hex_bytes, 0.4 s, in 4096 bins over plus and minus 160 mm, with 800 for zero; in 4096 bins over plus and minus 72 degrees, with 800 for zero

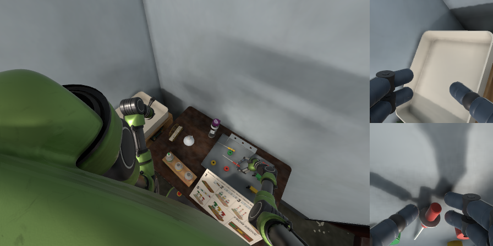R 401 1017 251, -46 88 15, -33 -1 -94, 28, tips 0 -23 145, 12 22 146, -12 22 147. L -234 632 489, -31 63 71, 72 65 -25, 40, tips 0 29 145, 12 -28 146, -12 -27 147. Base. Camera 1043, 0 86 52, 100 0 0

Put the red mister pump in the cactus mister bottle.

800800800800800800D9F8008418018007CB80F8007AC8097FB7FD7FE800800800AF4800800800800800800800800800800800800
